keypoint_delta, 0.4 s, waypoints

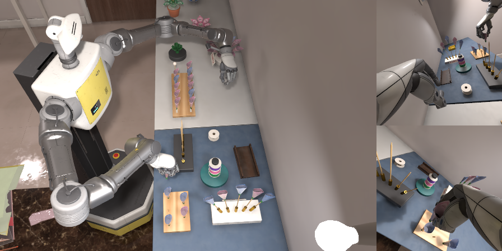R -126 1197 663, -6 100 -6, 100 6 6, 13, tips 16 33 134, 27 62 136, 7 62 135, -11 45 61. L 151 1153 1150, -13 94 -31, -40 24 89, 4, tips 17 -36 122, 18 -65 124, 7 -47 80, -11 -44 71. Base. Camera 1397, -2 79 61, 100 3 0

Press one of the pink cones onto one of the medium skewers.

R510457597506498492480498491t503528489i496484493m499488494r500501499 L500500500t500500500i500500500m500500500r500500500 B500500500
